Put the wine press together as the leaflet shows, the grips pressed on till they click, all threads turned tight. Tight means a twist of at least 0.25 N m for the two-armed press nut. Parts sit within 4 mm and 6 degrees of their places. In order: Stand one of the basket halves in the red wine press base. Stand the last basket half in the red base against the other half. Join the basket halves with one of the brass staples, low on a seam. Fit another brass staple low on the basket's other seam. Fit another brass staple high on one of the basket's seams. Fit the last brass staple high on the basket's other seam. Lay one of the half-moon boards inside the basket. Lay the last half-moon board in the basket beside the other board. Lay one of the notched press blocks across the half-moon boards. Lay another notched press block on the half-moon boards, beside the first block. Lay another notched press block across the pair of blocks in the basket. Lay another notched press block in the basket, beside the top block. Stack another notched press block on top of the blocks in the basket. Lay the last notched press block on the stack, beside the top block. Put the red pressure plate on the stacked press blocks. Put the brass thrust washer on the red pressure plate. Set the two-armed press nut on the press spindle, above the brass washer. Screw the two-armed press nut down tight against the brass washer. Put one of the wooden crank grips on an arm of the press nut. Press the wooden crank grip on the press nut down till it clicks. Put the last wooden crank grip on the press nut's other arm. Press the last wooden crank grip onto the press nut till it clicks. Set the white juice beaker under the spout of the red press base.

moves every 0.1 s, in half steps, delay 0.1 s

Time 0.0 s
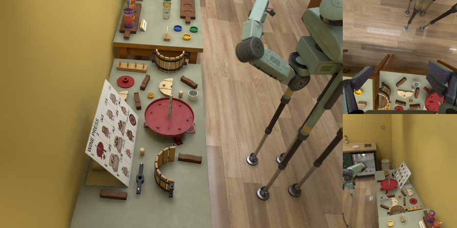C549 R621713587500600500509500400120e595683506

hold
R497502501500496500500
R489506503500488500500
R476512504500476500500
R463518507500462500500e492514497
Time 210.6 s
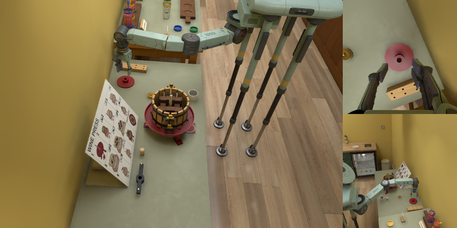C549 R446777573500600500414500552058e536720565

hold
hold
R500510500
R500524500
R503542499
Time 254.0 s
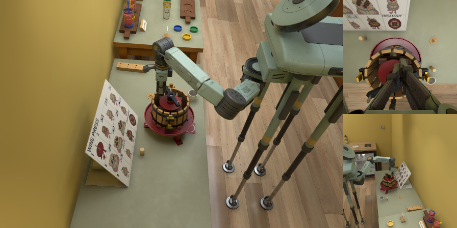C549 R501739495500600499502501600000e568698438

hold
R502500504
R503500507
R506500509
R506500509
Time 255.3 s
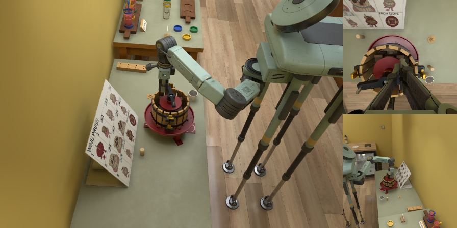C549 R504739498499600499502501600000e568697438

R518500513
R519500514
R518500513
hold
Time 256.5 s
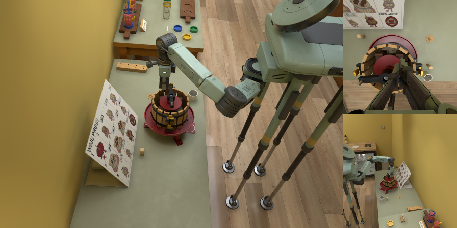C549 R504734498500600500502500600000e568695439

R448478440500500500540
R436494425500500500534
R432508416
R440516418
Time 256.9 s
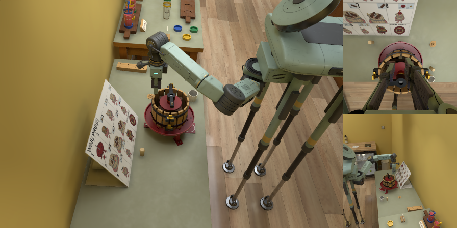C549 R493729486500600500502500600029e566695440

R451530423
R461546426
R475564430
R488578436
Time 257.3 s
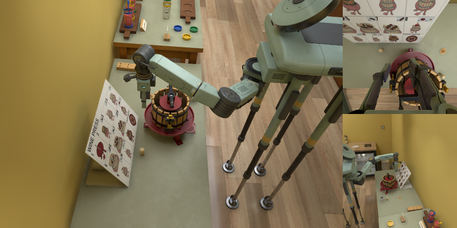C549 R482735470500600501502499600046e563700440

R497588440
R503590443
R504596441
R504594444
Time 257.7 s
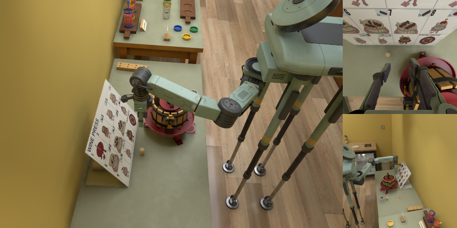C549 R481753456500600500502500600046e567709434

R503584450
R503572457
R503552469
R502530482e503520495
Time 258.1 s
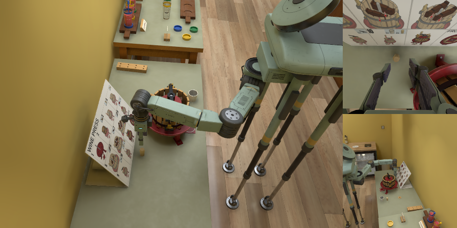C549 R481771445500600500502500600046e570719430

R500514493e502516497
hold
R500500500
hold
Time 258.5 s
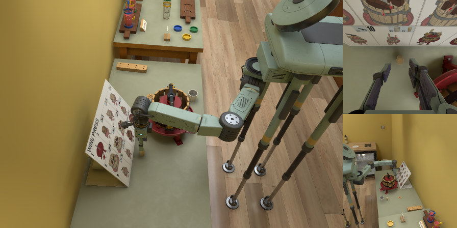C549 R481775443500600500502500600046e571722429

R500500500
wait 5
R499498502
hold
hold
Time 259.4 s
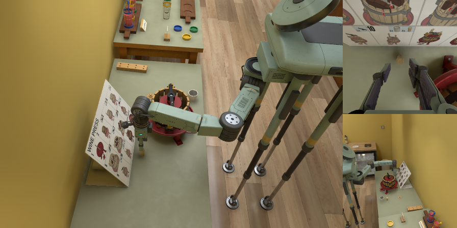C549 R482775443500600500502500600046e571722429

hold
R500512500
R502526501
R501544503
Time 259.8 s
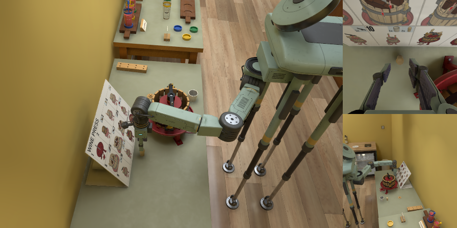C549 R481777443500600500502500600046e571722429

R501556503
R500554500
R500544500
R500532500
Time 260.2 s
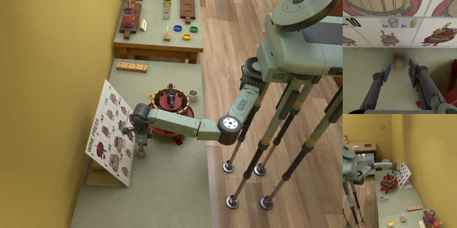C549 R482788443500600500502500600046e571727429

R500522500
R500512500
hold
hold
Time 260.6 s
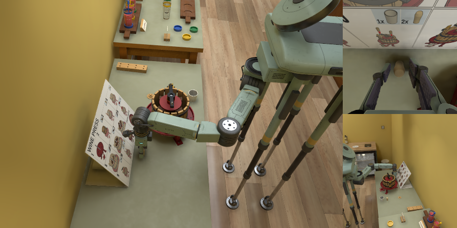C549 R482792443500600500502500600046e571730428

R502500501500500500460
R500500500500500500460
R500500500500500500460
R500500500500500500460
hold
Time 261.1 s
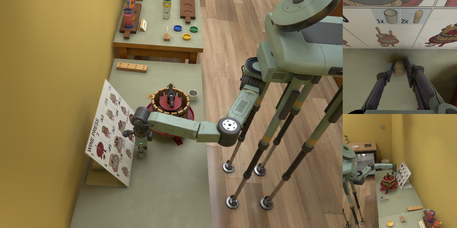C549 R482792443500600500502500600030e571730428

hold
hold
hold
hold
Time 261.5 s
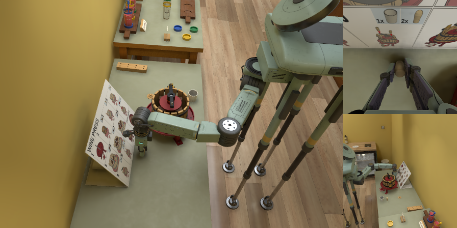C549 R482792443500600500502500600023e571730428

hold
hold
hold
R500486500
R500470500
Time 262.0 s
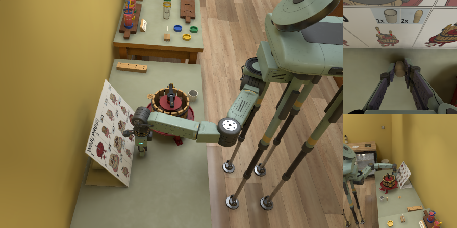C549 R482792443500600500502500600023e571730428

R501446506
R502426513
R502408527
R502400542
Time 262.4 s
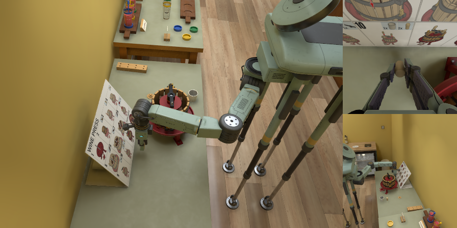C549 R482779445500600500502500600023e571724429

R504400550
R503396552
R503396552
R505394553501500498500
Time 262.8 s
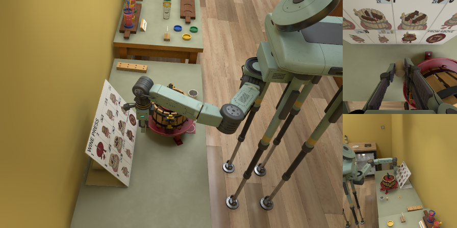C549 R483756456499600500502500600023e569713431

R505398553
R505396553
R510404553
R516412557
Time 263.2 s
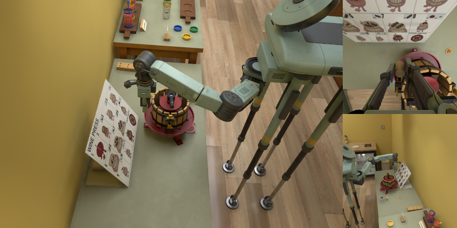C549 R484734467500600500502500600023e566701437

R529430563
R541446570
R554466576e511482505
R565482581
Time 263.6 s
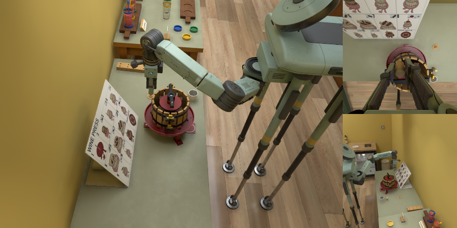C549 R491720481500600500502500600023e566692442

R573494583
R574500581
R569506575
R555512560
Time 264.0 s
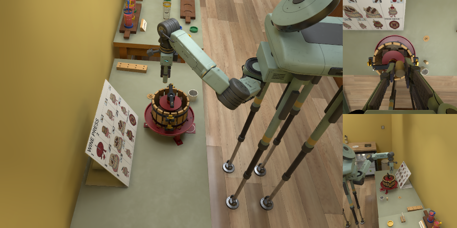C549 R507719499500600499502501600023e569689442

R530524535
R510530511
R500530500
R498520499
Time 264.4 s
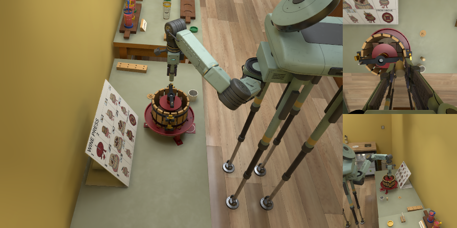C549 R513724505500600500502500600023e570688441

R500510500
R500504500
hold
hold
hold
